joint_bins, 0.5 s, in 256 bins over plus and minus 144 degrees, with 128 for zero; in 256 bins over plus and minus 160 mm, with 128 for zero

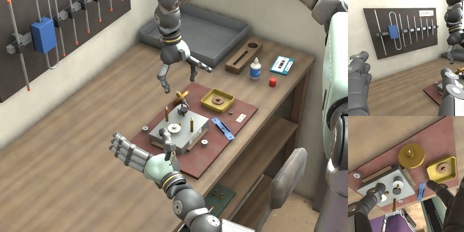R joints 113 40 -130 87 -70 30 -90, 544 -305 126, -18 10 -98, -72 -69 6, 76, tips 0 -48 145, 23 101 131, 0 46 146, -23 103 129. L joints 0 9 5 114 -49 0 101, 577 71 225, 66 -74 14, -70 -67 -24, 126, tips 0 76 145, 23 -74 147, 0 -74 147, -23 -74 147. Torso joints 679. Base. Camera 278 1133 1249, 15 -74 -65, -98 -18 -1

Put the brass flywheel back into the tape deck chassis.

122 128 128 121 128 128 107 156 128 128 128 128 128 128 128 128 128 128 128 128 128 128 128 128 128 128 128 255 128 128 128 128 128 128 128 128 128 128 128 128 128 128 128 128
